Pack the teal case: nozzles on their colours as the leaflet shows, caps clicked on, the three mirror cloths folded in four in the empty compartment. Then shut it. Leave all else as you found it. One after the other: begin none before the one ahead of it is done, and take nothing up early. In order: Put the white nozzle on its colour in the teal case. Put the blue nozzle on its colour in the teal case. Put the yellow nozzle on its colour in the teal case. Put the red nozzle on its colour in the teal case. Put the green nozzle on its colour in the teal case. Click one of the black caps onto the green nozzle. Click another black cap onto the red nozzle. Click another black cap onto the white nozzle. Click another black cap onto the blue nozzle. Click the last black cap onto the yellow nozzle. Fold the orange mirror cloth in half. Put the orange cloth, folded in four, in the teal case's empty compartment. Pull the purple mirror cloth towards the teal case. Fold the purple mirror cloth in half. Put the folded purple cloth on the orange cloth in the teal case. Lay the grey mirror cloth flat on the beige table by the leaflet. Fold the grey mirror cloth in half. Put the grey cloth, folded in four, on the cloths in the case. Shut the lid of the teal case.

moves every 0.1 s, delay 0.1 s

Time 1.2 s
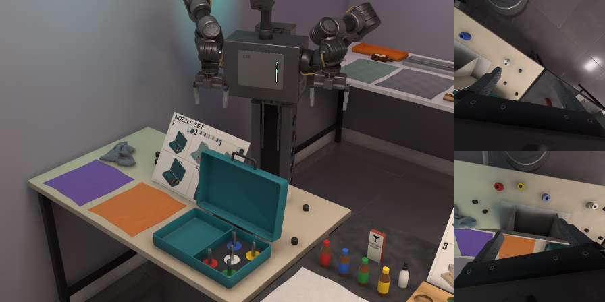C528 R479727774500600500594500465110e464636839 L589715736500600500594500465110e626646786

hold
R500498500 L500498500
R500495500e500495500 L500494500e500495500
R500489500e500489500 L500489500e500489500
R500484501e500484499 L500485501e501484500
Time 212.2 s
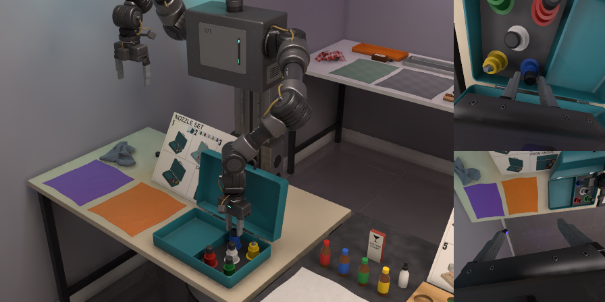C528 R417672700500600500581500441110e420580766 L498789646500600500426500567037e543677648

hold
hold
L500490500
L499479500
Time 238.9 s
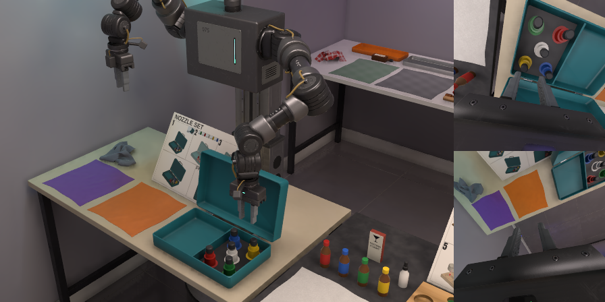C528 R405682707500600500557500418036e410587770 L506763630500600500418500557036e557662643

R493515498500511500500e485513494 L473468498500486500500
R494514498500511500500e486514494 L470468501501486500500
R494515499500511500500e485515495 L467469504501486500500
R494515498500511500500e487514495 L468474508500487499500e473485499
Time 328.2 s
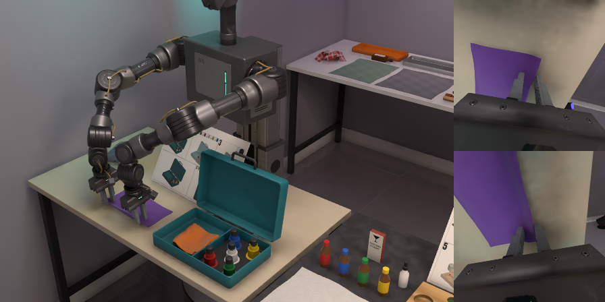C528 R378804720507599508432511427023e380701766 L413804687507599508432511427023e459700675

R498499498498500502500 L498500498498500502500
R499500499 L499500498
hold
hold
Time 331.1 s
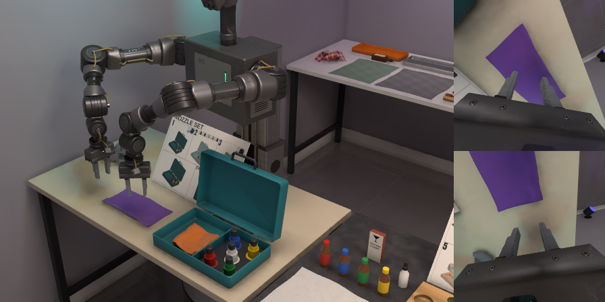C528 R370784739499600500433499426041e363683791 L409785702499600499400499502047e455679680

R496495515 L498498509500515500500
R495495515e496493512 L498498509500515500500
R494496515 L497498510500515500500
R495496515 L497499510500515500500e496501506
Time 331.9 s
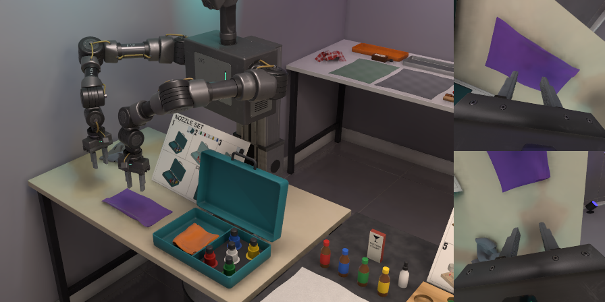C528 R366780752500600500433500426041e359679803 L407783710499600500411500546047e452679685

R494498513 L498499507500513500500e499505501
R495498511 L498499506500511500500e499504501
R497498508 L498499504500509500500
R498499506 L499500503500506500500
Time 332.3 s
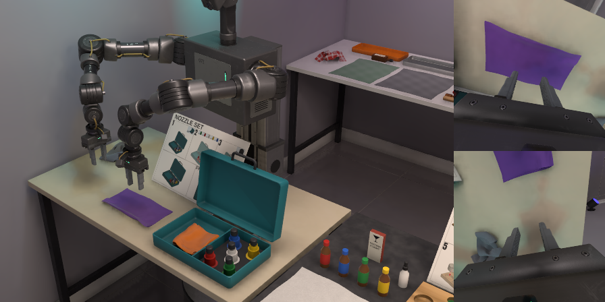C528 R364779758500600500433499426041e358678810 L406783714499600500423500564047e451680687

R499499503 L500499502500503500500
hold
L500500500
hold
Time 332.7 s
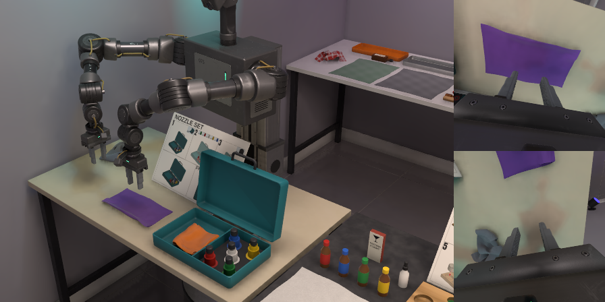C528 R363779759500600500433500426041e358678811 L406783714499600500426500567047e451680688

L500501500
L500505500
L500511500
L500518499
L499523499
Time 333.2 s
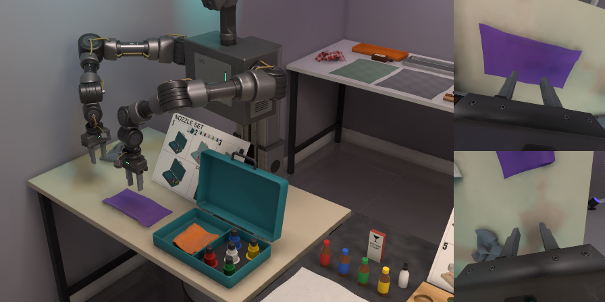C528 R363779759500600500433500426041e358678811 L406785714500600500426500567047e451682688

R500500500 L499526499
L499526499e501527501
L499526499e501529501
L499525498e501525503
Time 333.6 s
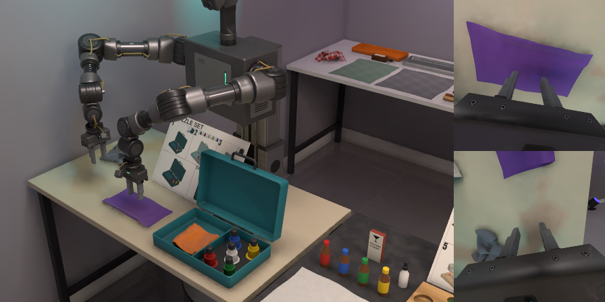C528 R363779759500600500433500426041e358678811 L405796714500600500426500567047e450692689

L500519499e501521502
L500511500e501514501
L500505500e501507500
hold
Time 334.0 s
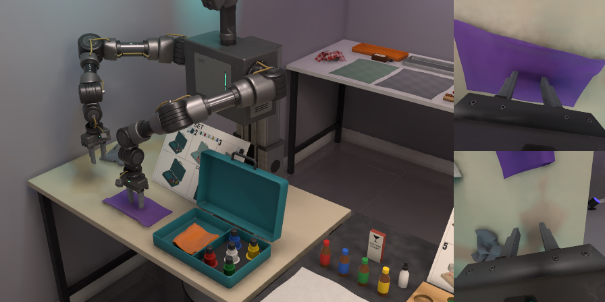C528 R363779759500600500433500426041e358678811 L405804714500600500426500567047e450700690

hold
hold
L500501500
L500502500
L501503500
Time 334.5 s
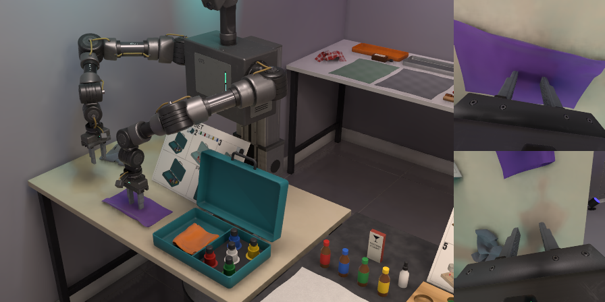C528 R363779759500600500433500426041e358678811 L405805713499600500426500567047e451701690

L501503500
L500503500
L500503501
L500502501500500500490
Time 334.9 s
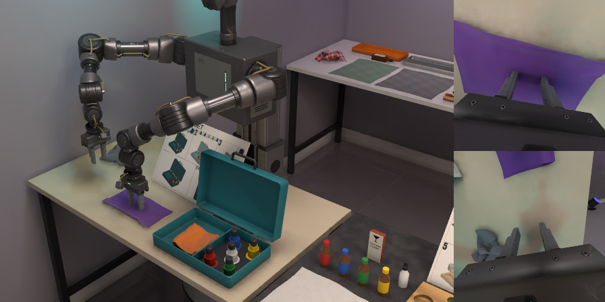C528 R363779759500600500433500426041e358678811 L405806713499600500426500567047e451702691

L500503500500500500490
L500503500500500500490
hold
hold
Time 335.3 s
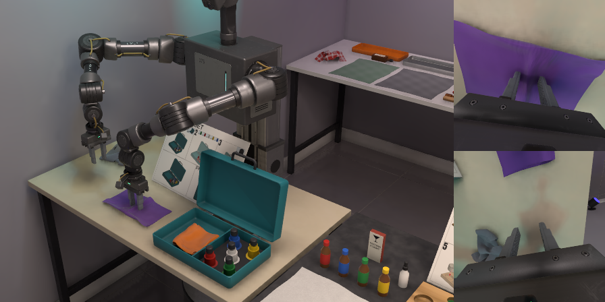C528 R363779759500600500433500426041e358678811 L405806713499600499426500567037e450702691

hold
L500503500500500500494
hold
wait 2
L501503500501500500492
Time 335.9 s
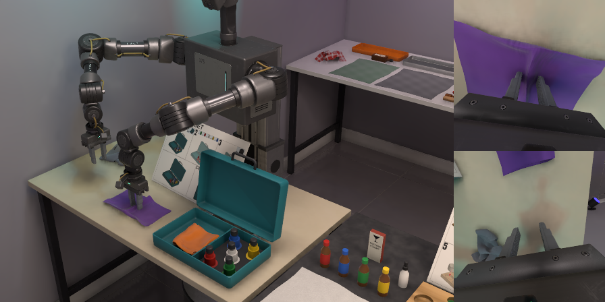C528 R363779759500600500433500426041e358678811 L405806713499600499426500567031e450702691

hold
L501503500500500500500
hold
L500503500500500500493
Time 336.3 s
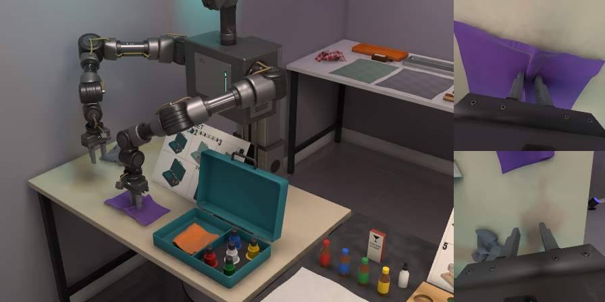C528 R363779759500600500433500426041e358678811 L405806713499600500426499567023e451702690

hold
hold
hold
L500503500500500500494
hold
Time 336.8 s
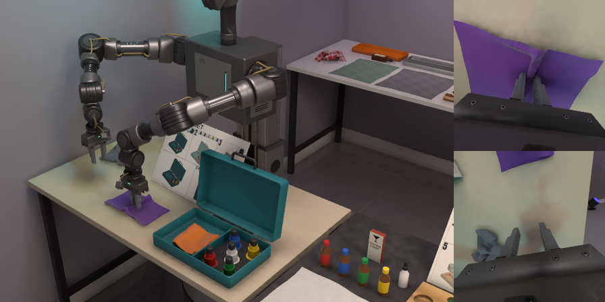C528 R363779759500600500433500426041e358678811 L405806714499600500426499567012e451702690

L501504500
hold
L501503500500500500494
L501503500500500499494
hold
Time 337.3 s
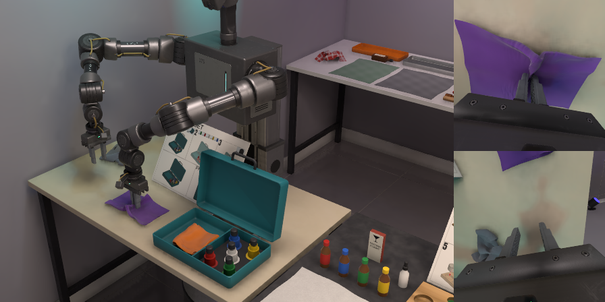C528 R363779759500600500433500426041e358678811 L405806714499600500426499567007e451702690

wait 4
L501503500500500500500
hold
hold
L501497499
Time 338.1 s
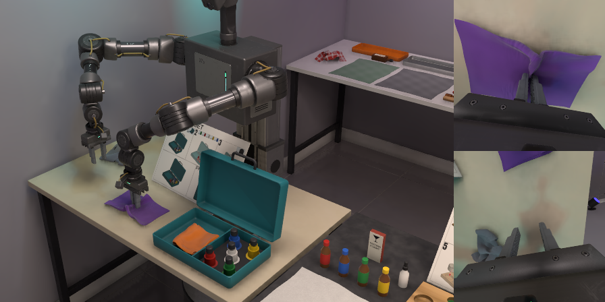C528 R363779759500600500433500426041e358678811 L405806714499600500426500567007e451702691

L501492499
L501486499
L501481499
L501477499
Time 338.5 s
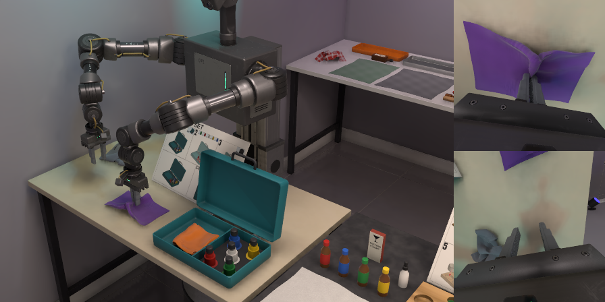C528 R363779759500600500433500426041e358678811 L405801713500600500426500567004e451700689

L502476499
L503476498
L503475497
L504476496500499500500
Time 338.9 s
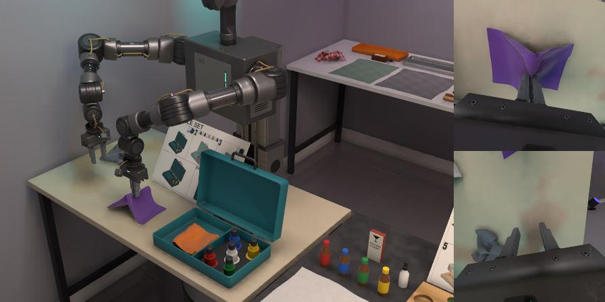C528 R363779759500600500433500426041e358678811 L406790712499600500426500567004e452690685

L505476496500498500500
L507477494500498499500
L507477494500498499500
L507477494500498500500
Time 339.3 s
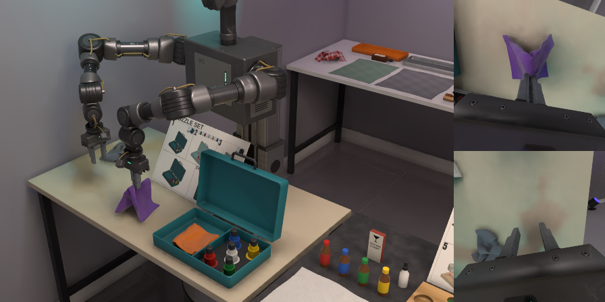C528 R363779759500600500433500426041e358678811 L408781710500600500424500565004e454685682

L507477494500498500500
L508477494500498500500
L508478494500497499500e508482492
L506480495e506484495
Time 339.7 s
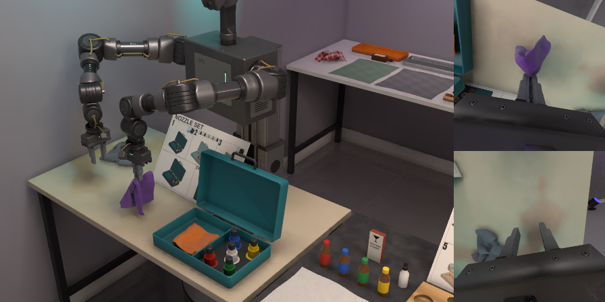C528 R363779759500600500433500426041e358678811 L411771708499600500422500563004e457678677

L505483496500498500500e506486495
L504487497
L503491498
L502495499
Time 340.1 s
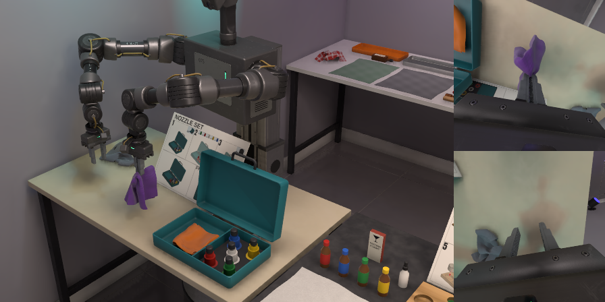C528 R363779759500600500433500426041e358678811 L413764706499600499421500561004e460672675

hold
L500500500500500499500
hold
hold
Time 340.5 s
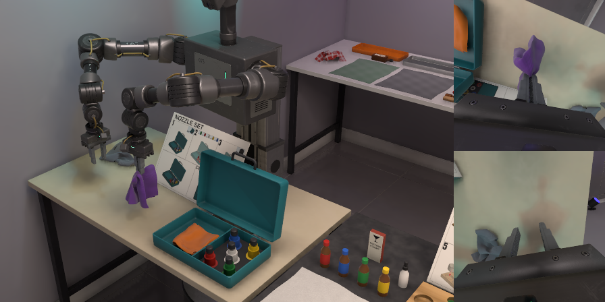C528 R363779759500600500433500426041e358678811 L413764706500600500421500561004e460671675

hold
hold
hold
hold
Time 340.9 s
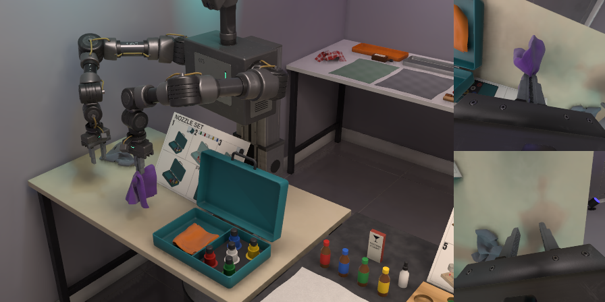C528 R363779759500600500433500426041e358678811 L413764706500600499421501561004e460671675

hold
hold
hold
hold
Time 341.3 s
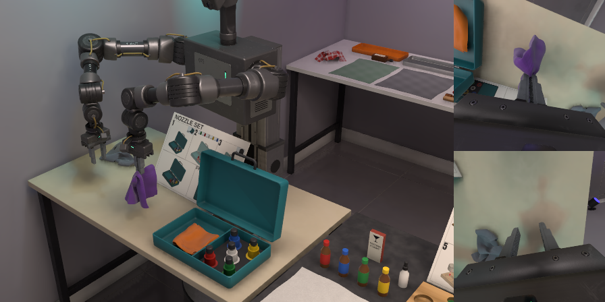C528 R363779759500600500433500426041e358678811 L413764706500600499420501561004e460671675

hold
L504498497500497500500
L508496494500495500500
L512494490500493500500
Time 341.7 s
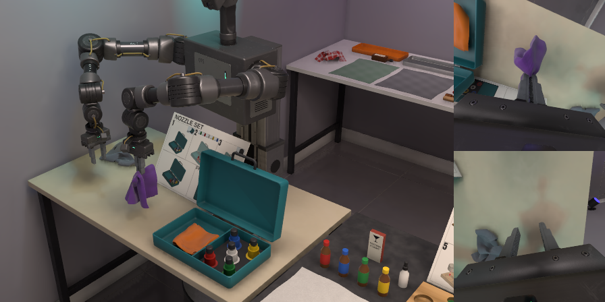C528 R363779759500600500433500426041e358678811 L414763705500600499419501558004e460671674

L515493488500491500500e514492486
L517493486501489500500e516485487
L518492485501488500500e517487486
L518491486500488500500e518490485
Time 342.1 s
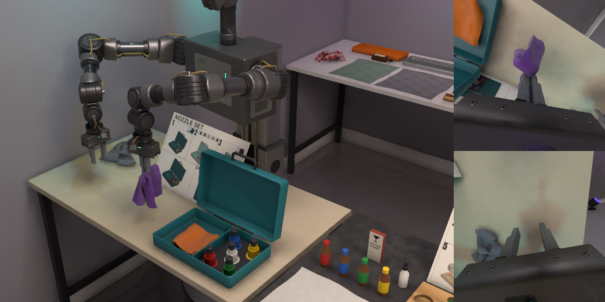C528 R363779759500600500433500426041e358678811 L420760699500600500411500546004e466667669

L518491486500489500500e518494485
L518492485500488500500
L517492485500488500500
L517492485500489500500
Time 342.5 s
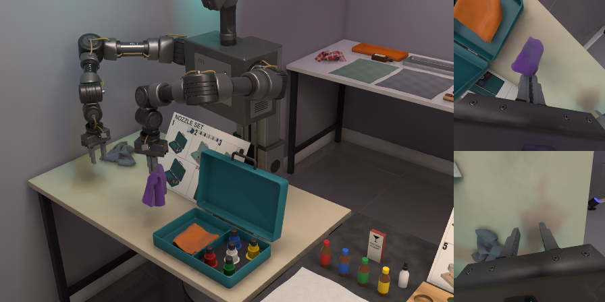C528 R363779759500600500433500426041e358678811 L428757693499600500405499530004e474664662

L518493486500488500500
L517495487500488499500
L516496488500489499500e515491492
L514497490500489499500e513487495
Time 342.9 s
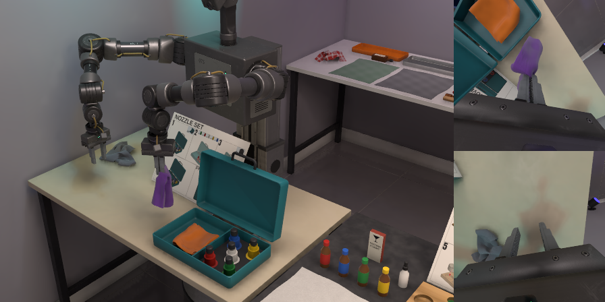C528 R363779759500600500433500426041e358678811 L435754687500600500401500513004e482663656

L514497491501488499500e513490495
L513498492501488499500
L513498491500488499500
L513499491500489499500
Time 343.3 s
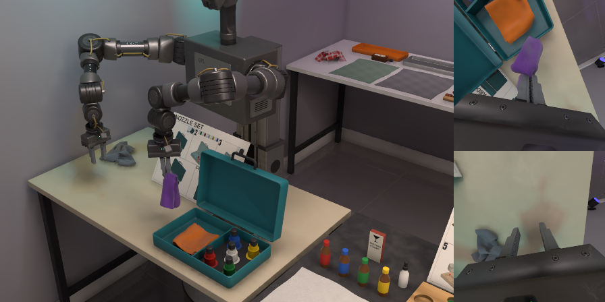C528 R363779759500600500433500426041e358678811 L440753683501600501400501495004e487659653

L513500491500488499500
L513500492500488499500
L513500492500488499500
L512500491501489499500
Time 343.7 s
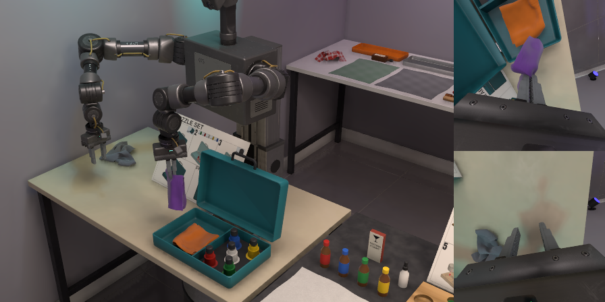C528 R363779759500600500433500426041e358678811 L446753679502600501403502478004e492660650

L513500491501489499500
L513500492500488500500
L513500492500488500500
L511499493500489499500
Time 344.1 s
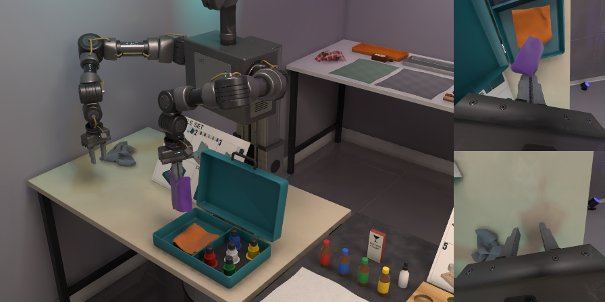C528 R363779759500600500433500426041e358678811 L451753675502600502408503461004e498661646

L510500494500489499500
L509500494500488499500
L509500494501488499500
L511501494501489499500e511499497
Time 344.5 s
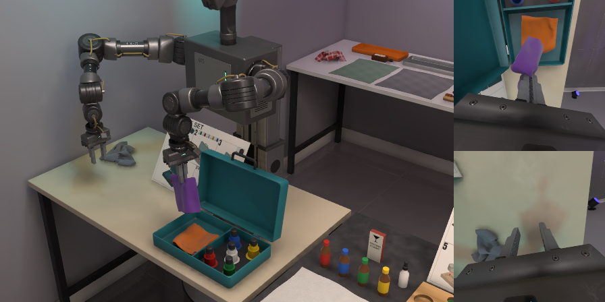C528 R363779759500600500433500426041e358678811 L455753672503600503416504446004e503662644

L515502493501490499500
L519503491501491498500
L523505490501492498500
L524507491501491498500
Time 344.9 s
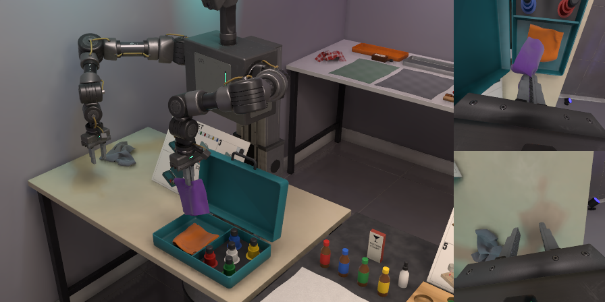C528 R363779759500600500433500426041e358678811 L462754668505600505425507434004e510662642

L523510492502491497500
L518516496502494497500
L513520499502496498500
L508521501
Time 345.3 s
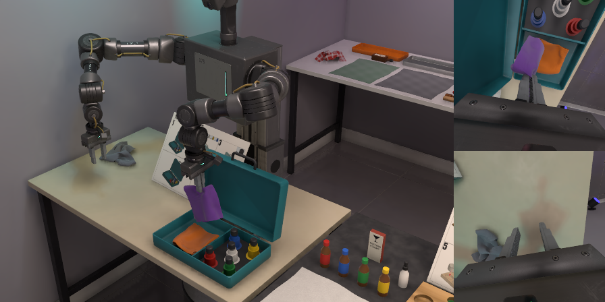C528 R363779759500600500433500426041e358678811 L471760665508599508433511427004e517666639

L504518502501500499500
L503515503
L502510503501500499500
L501505501
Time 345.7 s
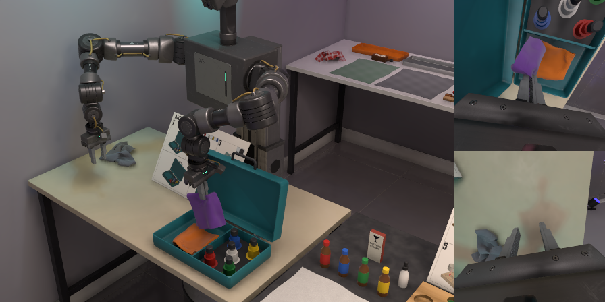C528 R363779759500600500433500426041e358678811 L473767666509599510434513426004e517672638

hold
L500500500
hold
hold
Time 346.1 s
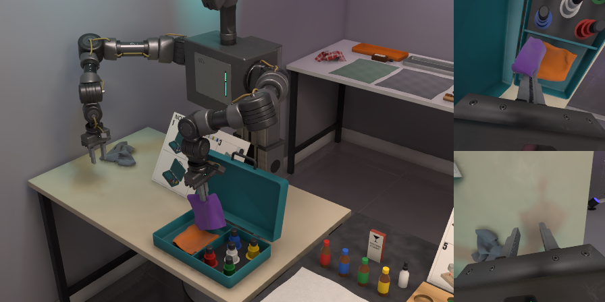C528 R363779759500600500433500426041e358678811 L473768666509599510434514426004e517673637

hold
hold
hold
hold
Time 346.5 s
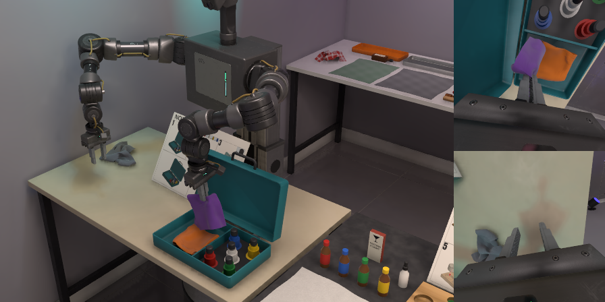C528 R363779759500600500433500426041e358678811 L473768666509599510434514426004e517673637

hold
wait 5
L500501500
L499503500
L498507500
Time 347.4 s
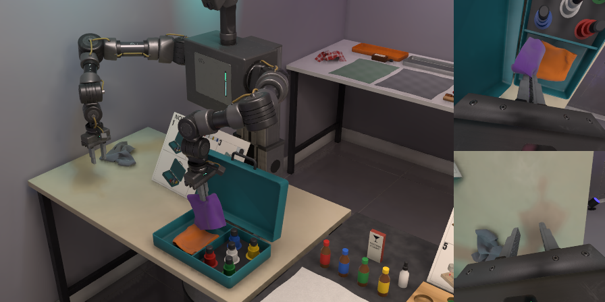C528 R363779759500600500433500426041e358678811 L473768666509599510434514426004e517674638

L498510500e496503500
L497511498
L494510495501500500500
L492509492502500499500
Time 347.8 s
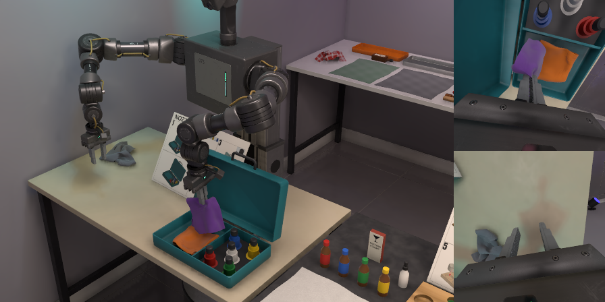C528 R363779759500600500433500426041e358678811 L472772666509599510434514427004e515675638

L491508490502500498500
L491508489
L491508490501500499500
L492509491502500498500
